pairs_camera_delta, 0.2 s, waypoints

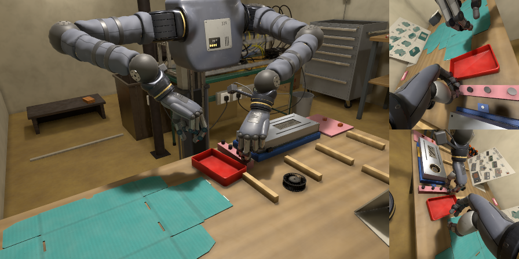R -14 19 791, 5 90 43, 99 3 -17, 20, tips 15 29 124, 24 64 125, 6 64 125, -10 40 66, -22 39 60. L 154 77 830, 5 91 42, 49 -39 78, 3, tips 15 -36 124, 24 -55 125, 6 -54 126, -10 -43 56, -22 -42 51. Base. Camera 468, -4 -90 -43

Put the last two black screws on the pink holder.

R: position x=-1 y=+2 z=+0 rotation rx=+0.1 ry=-0.3 rz=+0.1 grip=+1 thumb thumb_x=+0 thumb_y=+1 thumb_z=+0 index index_x=+0 index_y=+0 index_z=+0 middle middle_x=+0 middle_y=+1 middle_z=+1 ring ring_x=+0 ring_y=+1 ring_z=-1 little little_x=+0 little_y=+0 little_z=+0 | L: position x=+0 y=+3 z=+1 rotation rx=+0.2 ry=+0.0 rz=+0.0 grip=-3 thumb thumb_x=+2 thumb_y=-13 thumb_z=-4 index index_x=-3 index_y=+9 index_z=-3 middle middle_x=+0 middle_y=+3 middle_z=-1 ring ring_x=+0 ring_y=+1 ring_z=+0 little little_x=+1 little_y=+1 little_z=+1 | base forward=+0 left=+0 turn_left=+0.0
